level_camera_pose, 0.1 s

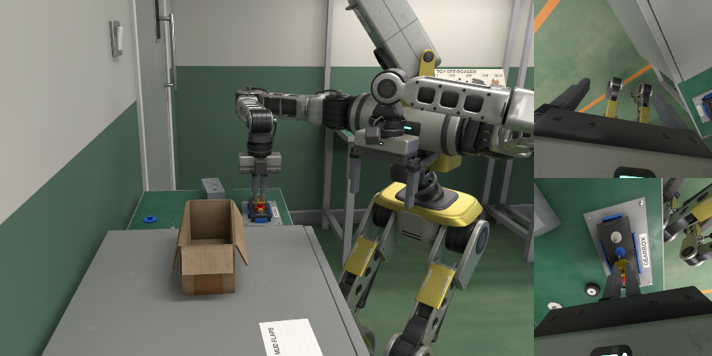R -16 448 1199, 0 100 0, 100 0 10, 9. L 226 314 864, 0 100 0, -73 0 69, 110. Base. Camera 503, 0 31 95, 100 -1 0
R496612550500600500600500510009 L557579466500600500427500569110 B500500500

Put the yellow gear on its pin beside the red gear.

R496613550500600500600500510000
